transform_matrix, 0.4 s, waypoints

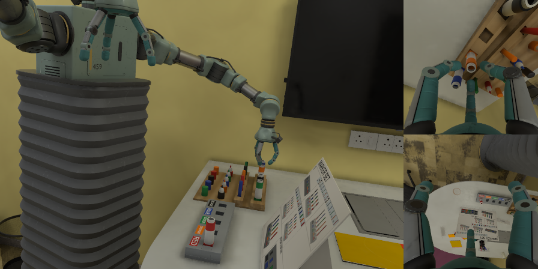R 377 -241 517, 0 0 -100, 0 100 0, 142, tips 0 -82 147, 71 41 147, -71 41 147. L 448 579 123, 0 0 -100, -6 -100 0, 41, tips 0 28 147, 25 -14 147, -25 -14 147. Base. Camera 957 -818 534, -50 84 -21, 85 52 9
right matrix: -1.000 0.000 -0.002 0.377 0.000 1.000 -0.002 -0.241 0.002 -0.002 -1.000 0.517; gripper: 0.142; thumb: 0.000 -0.082 0.147; index: 0.071 0.041 0.147; middle: -0.071 0.041 0.147
left matrix: 0.998 -0.064 0.003 0.448 -0.064 -0.998 -0.002 0.579 0.003 0.001 -1.000 0.123; gripper: 0.041; thumb: 0.000 0.028 0.147; index: 0.025 -0.014 0.147; middle: -0.025 -0.014 0.147
base: 0.000 0.000 0.000

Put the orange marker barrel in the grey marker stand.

right matrix: -1.000 0.000 -0.002 0.377 0.000 1.000 -0.001 -0.241 0.002 -0.001 -1.000 0.517
left matrix: 0.998 -0.063 -0.002 0.448 -0.063 -0.998 -0.002 0.578 -0.002 0.002 -1.000 0.081; gripper: 0.025; thumb: 0.000 0.018 0.147; index: 0.017 -0.010 0.147; middle: -0.019 -0.011 0.147
base: 0.000 0.000 -0.001
